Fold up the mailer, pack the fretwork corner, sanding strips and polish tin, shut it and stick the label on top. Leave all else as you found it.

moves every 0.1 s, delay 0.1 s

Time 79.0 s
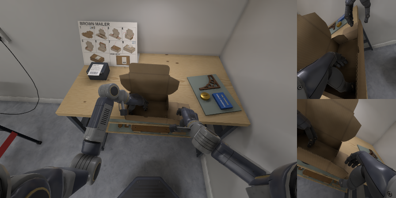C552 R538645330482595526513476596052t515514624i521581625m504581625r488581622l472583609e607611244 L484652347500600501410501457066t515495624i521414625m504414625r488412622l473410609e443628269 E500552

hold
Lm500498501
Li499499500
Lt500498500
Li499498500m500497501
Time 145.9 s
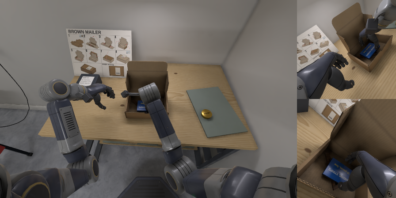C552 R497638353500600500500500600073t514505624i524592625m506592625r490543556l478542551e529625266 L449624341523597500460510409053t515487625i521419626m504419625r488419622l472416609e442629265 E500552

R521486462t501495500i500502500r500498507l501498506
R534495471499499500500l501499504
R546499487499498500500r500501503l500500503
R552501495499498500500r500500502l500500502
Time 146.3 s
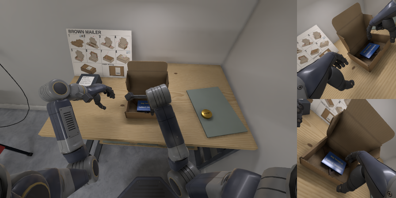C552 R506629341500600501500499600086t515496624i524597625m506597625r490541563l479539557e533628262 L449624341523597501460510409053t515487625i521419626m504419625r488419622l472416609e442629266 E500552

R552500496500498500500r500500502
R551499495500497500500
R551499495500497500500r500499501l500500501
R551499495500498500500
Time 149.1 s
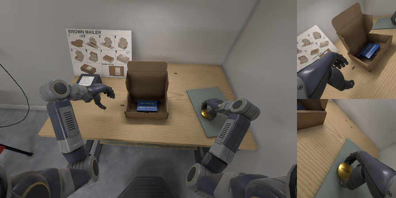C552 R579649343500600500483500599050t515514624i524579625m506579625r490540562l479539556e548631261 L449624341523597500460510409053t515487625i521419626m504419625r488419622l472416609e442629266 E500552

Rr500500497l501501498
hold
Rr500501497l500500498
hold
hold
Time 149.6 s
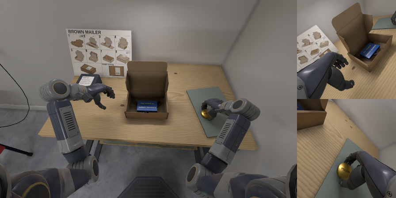C552 R579649343500600500483500599050t515514624i524579626m506579625r490540559l479540553e548631261 L449624341523597501460510409053t515487625i521419626m504419625r488419622l472416609e442629266 E500552

R500498499r499501499l500501499
R500495499
R500490499
R500483500r500502499l500501499
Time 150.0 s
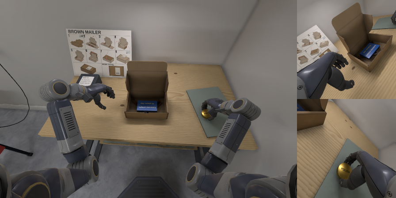C552 R579648342500600500483500599050t515514624i524579626m506579625r490541557l478541552e548631261 L449624341523597500460510409053t515487625i521419626m504419625r488419622l472416609e442629266 E500552

R499472500
R497464499
R485465496
R471472494e491497505
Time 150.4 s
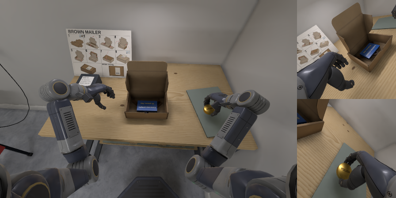C552 R578635342500600500484500599050t515514624i524579626m506579625r490543556l478542551e548629268 L449624341523597500460510409053t515487625i521419626m504419625r488419622l472416609e442629266 E500552

R460481493
R455489493
R454494495
R454496499
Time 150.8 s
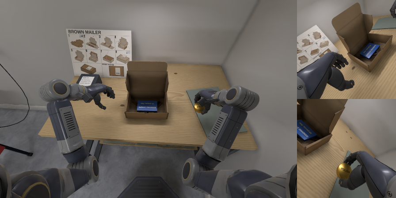C552 R561628339500600500484500599050t515514624i524579626m506579625r490543556l478542551e545630266 L449624341523597501460510409053t515487625i521419626m504419625r488419622l472416609e442629265 E500552

R454498502
R453500504
R453501505
R453500505
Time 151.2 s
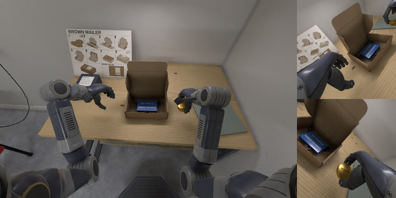C552 R540628340500600500484500599050t515514624i524579626m506579625r490543556l478542551e542630261 L449624341523597500460510409053t515487625i521419626m504419625r488419622l472416609e442629265 E500552

R453500504
R454500504
R455500505
R456501507e483494507
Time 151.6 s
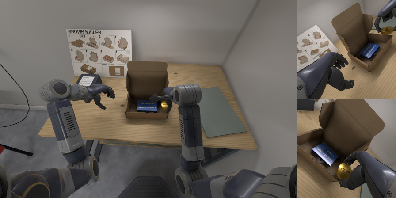C552 R519628342500600500484500599050t515514624i524579626m506579625r490543556l478542551e538630262 L449624341523597501460510409053t515487625i521419626m504419625r488419622l472416609e442629266 E500552

R460501511
R465502515
R470502519
R475503519
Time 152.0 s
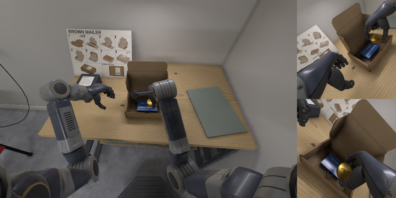C552 R502629348500600500484500599050t515514624i524579626m506579625r490543556l478542551e531627266 L449624341523597501460510409053t515487625i521419626m504419625r488419622l472416609e442629266 E500552

R485501512
hold
hold
hold
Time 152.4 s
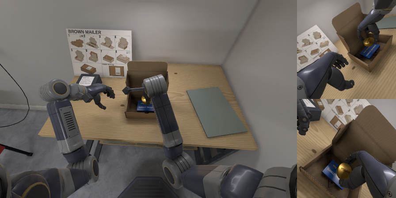C552 R497630352500600500483500599050t515514624i524579626m506579625r490543556l478542551e528624269 L449624341523597501460510409053t515487625i521419626m504419625r488419622l472416609e443629265 E500552

hold
hold
R500511502t500512498
R500523503
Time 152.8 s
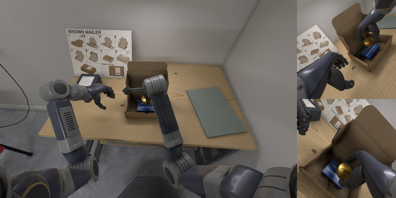C552 R497630352500600500483500599050t515514624i524579626m506579625r490543556l478542551e528624269 L449624341523597500460510409053t515487625i521419626m504419625r488419622l472416609e442629265 E500552

R501528502
R501526500
R501521499
R500515499
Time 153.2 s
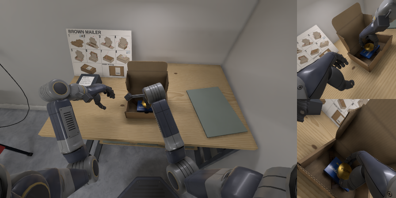C552 R496642353500600500483500599050t515514624i524579626m506579625r490543556l478542551e531626266 L449624341523597500460510409053t515487625i521419626m504419625r488419622l472416609e442629265 E500552

R500507499
hold
hold
R501500499t500506500i500497500m500497500 Lt500495500i500508500m500505500r500505500l500505500
R501497499t500499500i500499500m500499500 L503497500501499500500i500510500
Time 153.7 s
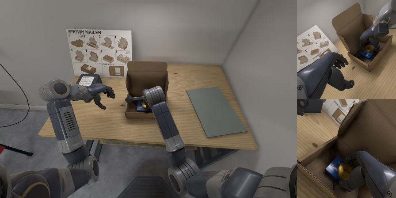C552 R496645354500600500484500599050t514514624i524578626m506579625r490543556l478542551e532627264 L449624341523597501460510409053t515487625i521419626m504419625r488419622l472416609e442629266 E500552

R501486498t500498500i500501500m500501500 L514485505504495501500t500495500i500506500m500505500r500505500l500505500
R501473497t500498500i500503500m500503500 L526473509508491502500t500495500i500503500m500505500r500505500l500505500
R504466492t500497500i500504500m500504500 L533467511510490503500m500505500r500505500l500505500
R507467484t500493500i500508500m500508500r500499502l500499501 L534466511511489503500t500497499i499503499m500501500l500503500
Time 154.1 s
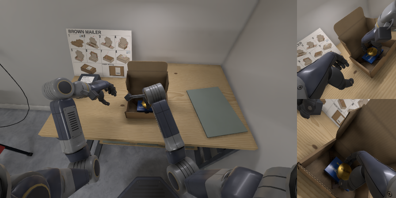C552 R497639353500600500483500599054t514512624i524580626m506581625r490543556l478542551e531626266 L455618344521597508466515407040t515481625i521427626m504426625r488425622l472423609e444629266 E500552

R512478472t501486500i500515500m500515500r500500504l500500503 L533466512511489503500t500489497i499507498m500503499
R519490465500500501500m500512500r500499504l500499503 L532467512510489502500t500499500i500500499m500501500
R530498475499504509500r500497504l501498506 L533467512510489502500i500498501
R539500489497508518500t500498500r500498504 L534467512511489503500
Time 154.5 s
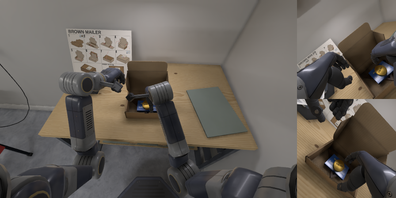C552 R502630343499600501484499599081t515499624i524595626m506595625r490542559l478541554e533628263 L468604351514596526481528406028t515473623i521432624m504429625r488429622l472426609e448627272 E500552

R543501496497509522500r500498503l500500503 L534468513510489503500
R543501498498509522500r500500502l500500502 L532469514510490502500
R542500498498509522500r500500502 L530474520509492502500
R539500500498509520500 L528481527506494502500
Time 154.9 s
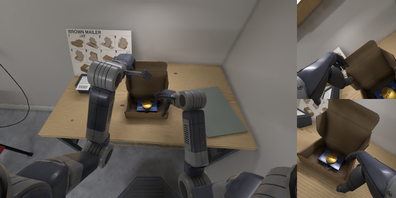C552 R518630340469595499496500600084t515497624i524596626m506596625r490540564l478540558e541631256 L482589358505591542494542409034t515477625i521429626m504429625r488429622l472426609e454621282 E500552

R525505516499506513500r500500502e496498508 L524490534503496501500
R509510530499503506500 L519497537
R500507523 L509500525
R499502508
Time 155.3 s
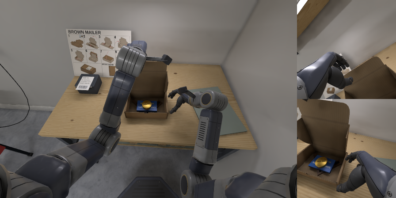C552 R528632347450587500505503600084t515497624i524596626m506596625r490540566l478539559e541631259 L492584373500589546499546411034t515477625i521429626m504429625r488429622l472426609e460613291 E500552

hold
R499498497501500500500
R500499498
hold
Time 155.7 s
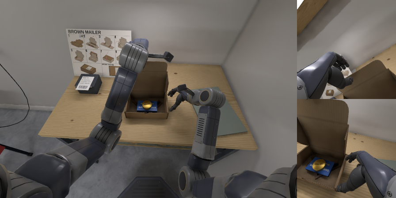C552 R528632349450587500505503600084t515497624i524596626m506596625r490540566l478539559e541631260 L493584375500588547499547412034t515477625i521429626m504429625r488429622l472426609e461613292 E500552

hold
hold
R499499499
L499498497
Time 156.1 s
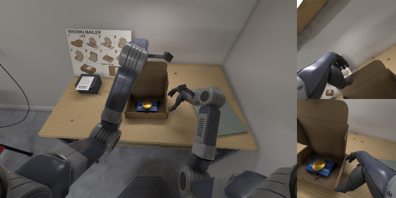C552 R528632349450587500505503600084t515497624i524596626m506596625r490540566l478539559e541630260 L493584375500589547499547411034t515477625i521429626m504429625r488429622l472426609e460613291 E500552

R499499499
hold
hold
R496504501 L499515499496499500500t500494500i500507500m500505500r500505500l500505500
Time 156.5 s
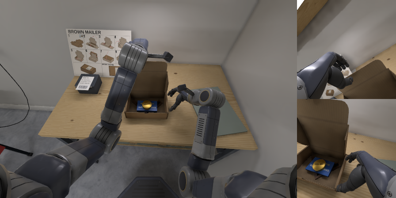C552 R528632349450587500505503600084t515497624i524596626m506596625r490540566l478539559e540630260 L493584374500588547499547412034t515477625i521429626m504429625r488429622l472426609e460613292 E500552

R494509502500499500500 L499527498492499500500
R494511502 L500521498494499500500t500495500i500507500m500505500r500505500l500505500
R495510502500499500500 Lt500495500i500507500m500505500r500505500l500505500
R498511501 Lt500496500i500507500m500505500r500505500l500505500
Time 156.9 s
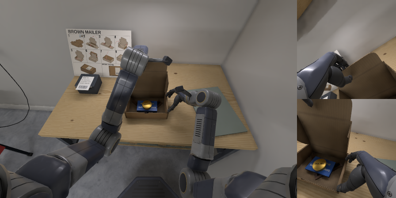C552 R526636351450587499504503600084t515497624i524596626m506596625r490540566l478539559e541631259 L493592374500592540501540408021t516472625i521437626m504434625r488434622l472432609e460614290 E500552

R500511499 Lt499496500i500507500m500505500r500505500l500505500
R500512498 Lt499495500i500507499m500505500r500505500l500505500
Rt497502500i498500499 Lt500495500i500507499m500505500r500505500l500505500
Lt500495500m500505500r500505500l500505500
